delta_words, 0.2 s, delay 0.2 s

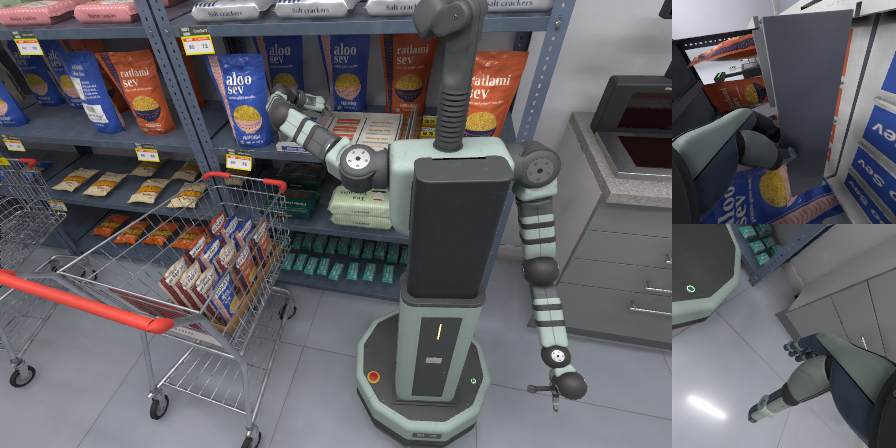R 562 1149 469, 11 97 -20, 37 15 92, 81, tips 13 -10 103, 18 89 104, 3 90 105, -11 90 102. L -103 624 1371, 26 65 71, -95 6 29, 0, tips 13 -33 104, 20 -46 105, 6 -46 106, -8 -36 47. Base. Camera 1631, -5 67 74, 100 8 0

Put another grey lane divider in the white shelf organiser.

R tipaway 0 L left 1 down 9 near 3t502490496i498506498m499505498r500500500
